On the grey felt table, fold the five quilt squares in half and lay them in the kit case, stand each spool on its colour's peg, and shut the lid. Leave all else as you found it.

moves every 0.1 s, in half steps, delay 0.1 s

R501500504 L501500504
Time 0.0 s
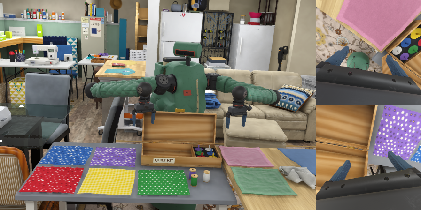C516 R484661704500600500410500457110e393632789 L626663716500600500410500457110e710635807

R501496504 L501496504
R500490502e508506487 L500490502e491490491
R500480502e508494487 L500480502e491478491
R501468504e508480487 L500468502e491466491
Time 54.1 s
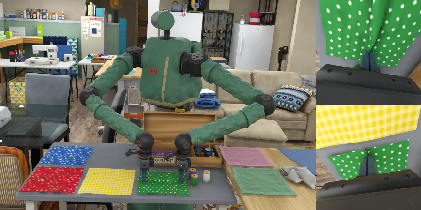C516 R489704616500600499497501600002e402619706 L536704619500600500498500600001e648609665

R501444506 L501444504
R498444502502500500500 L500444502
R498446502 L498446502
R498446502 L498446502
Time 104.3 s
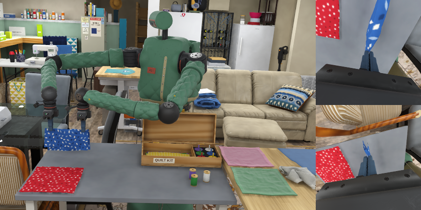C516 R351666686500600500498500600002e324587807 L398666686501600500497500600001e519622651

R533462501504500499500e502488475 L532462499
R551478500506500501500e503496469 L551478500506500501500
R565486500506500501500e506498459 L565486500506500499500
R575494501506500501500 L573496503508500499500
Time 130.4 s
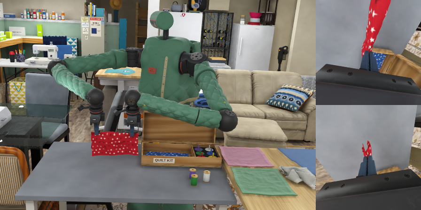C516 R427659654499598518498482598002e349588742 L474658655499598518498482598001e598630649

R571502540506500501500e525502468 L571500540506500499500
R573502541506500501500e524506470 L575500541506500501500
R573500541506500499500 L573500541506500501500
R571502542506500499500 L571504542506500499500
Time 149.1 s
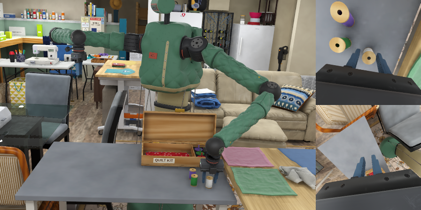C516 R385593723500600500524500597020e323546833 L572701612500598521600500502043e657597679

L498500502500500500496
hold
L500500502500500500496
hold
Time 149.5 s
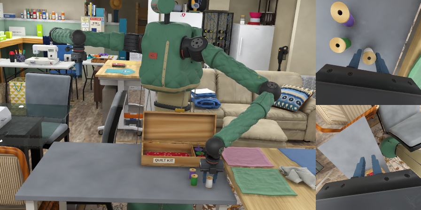C516 R385593723500600500524500597020e323546833 L572701612500598521600500502035e657597679

L500502502500500500496
hold
L500502502498500500496
hold
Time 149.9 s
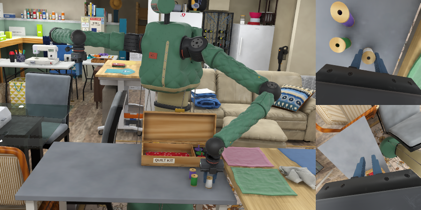C516 R385593723500600500524500597020e323546833 L572701612500598521600500502033e657597679

hold
hold
L500492502
L500480502
L500460502
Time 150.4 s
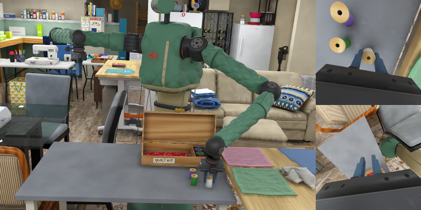C516 R385593723500600500524500597020e323546833 L572700612500598521600500502033e658596679

L498444502
L498432502
L501434504
L502438510
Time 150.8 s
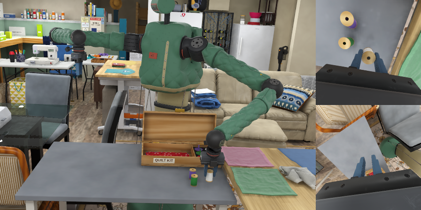C516 R385593723500600500524500597020e323546833 L572689612500598520600500502033e661591680

R498502502 L503444518
L505456534
L506470552502500500500e520472511
L511482571
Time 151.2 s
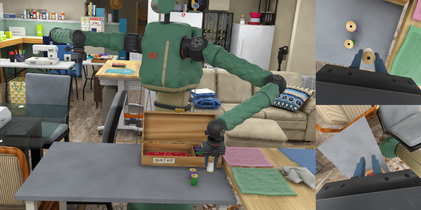C516 R385593723500600500524500597020e323546833 L572678617500598520600500502033e666584683

L513492583
L514500593
L515500595
L514500591
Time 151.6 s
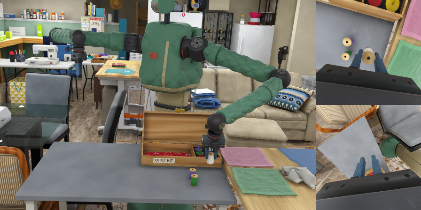C516 R385593723500600500524500597020e323546833 L575676633500598521600500502033e674577690

L512500593
L512502591
L514502593
L514500593
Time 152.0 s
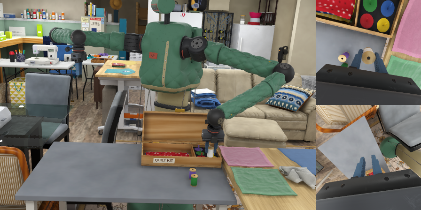C516 R385593723500600500524500597020e323546833 L578676652500598521600500502033e680570696

L514500593
L514500593
L514500593
L512500593
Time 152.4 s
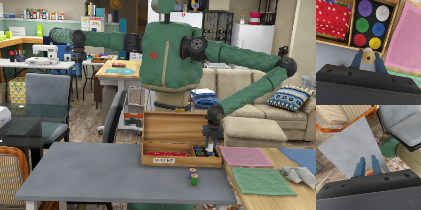C516 R385593723500600500524500597020e323546833 L581676671500598521600500502033e685563702

L514502593
L514502591
L513502587500498500500
L510506575
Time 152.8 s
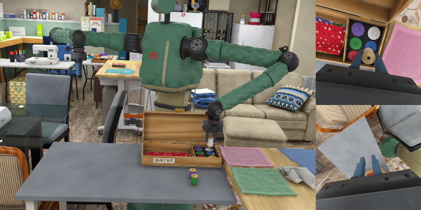C516 R385593723500600500524500597020e323546833 L584676690500598521600500502033e687556707

L509510561
L507516543
L504518528
L502516512
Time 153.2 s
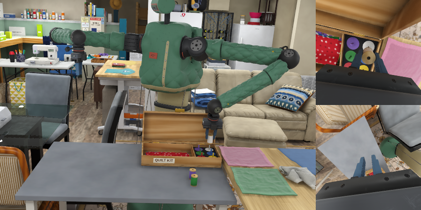C516 R384593723500600500524500597020e323546833 L586679701500598521600500503033e688555708

L501512506
hold
hold
L500502502
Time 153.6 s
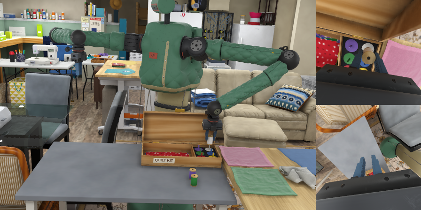C516 R385593723500600500524500597020e323546833 L586680702499598521600500503033e688556708

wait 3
L500502502
L501506504500502500500
L501510506
L501512506
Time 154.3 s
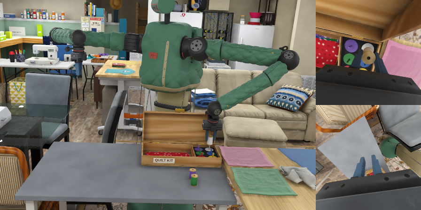C516 R385593723500600500524500597020e323546833 L586681703500598521600500502033e688556707

L501512504
L500510502
L500510502
L500512502
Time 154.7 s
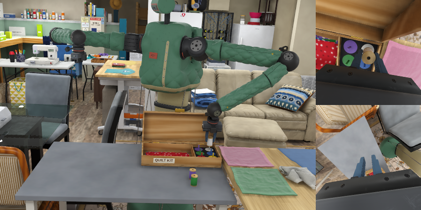C516 R385593723500600500524500597020e323546833 L586684703500598521600500502033e687558707

L500512502
L500512502
L500512502
L500512502
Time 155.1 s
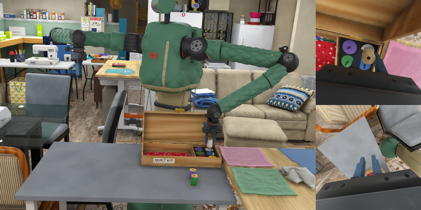C516 R385593723500600500524500597020e323546833 L586686703500598521600500502033e687560706

L500512502
L500512502
L500512502
L500512502
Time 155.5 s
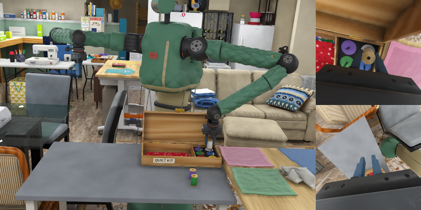C516 R385593723500600500524500597020e323546833 L586688703500598521600500502033e687561706

L500512502
L500512502
L498510502
L500500502
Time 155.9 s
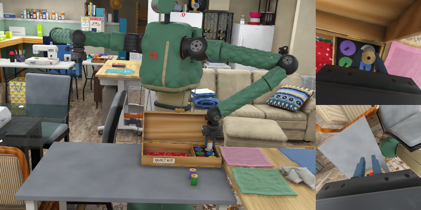C516 R385593723500600500524500597020e323546833 L586690703500598521600500502033e686562706

hold
L498502502
hold
hold
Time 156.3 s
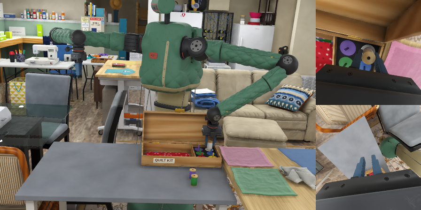C516 R385593723500600500524500597020e323546833 L586690703500598521600500502033e686562706

hold
L500500502500500500513
hold
L498502502
hold
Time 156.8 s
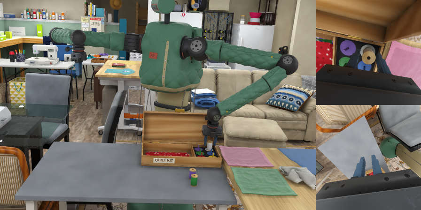C516 R385593723500600500524500597020e323546833 L586690703500598521600500502046e686563705

hold
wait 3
L502500502
hold
hold
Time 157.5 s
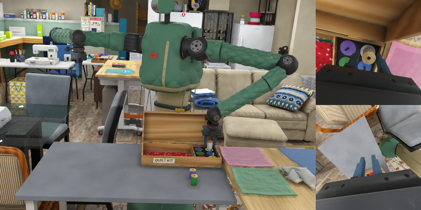C516 R385593723500600500524500597020e323546833 L586690703500598521600500502046e686562706

hold
L500496502
L500486502
L500472500498500500500
L499462496
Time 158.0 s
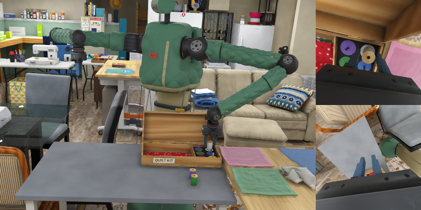C516 R385593723500600500524500597020e323546833 L586688703500598521600500502046e687560706

L497458490
L491460483500500500512
L483470468
L472480452
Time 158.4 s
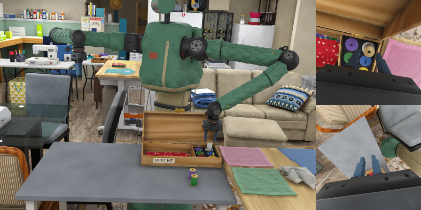C516 R385593723500600500524500597020e323546833 L585679699500598520600500502058e688556707

L462492435
L454498424
L451504420
L451504418
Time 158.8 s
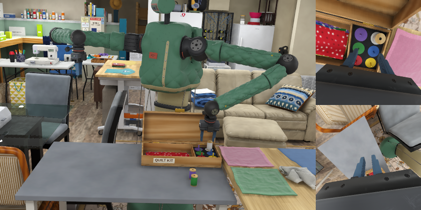C516 R384593723500600500524500597020e323546833 L577677685500598521600500502058e684566701

L451502416
L449502419
L449502417
L451504418e452554453
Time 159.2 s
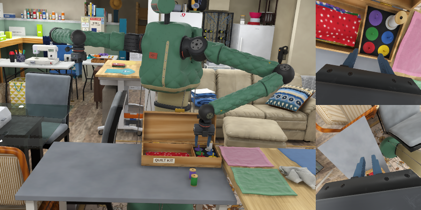C516 R385593723500600500524500597020e323546833 L566678668500598521600500502058e676579693

L451504418
L453506420
L460512425
L469518430
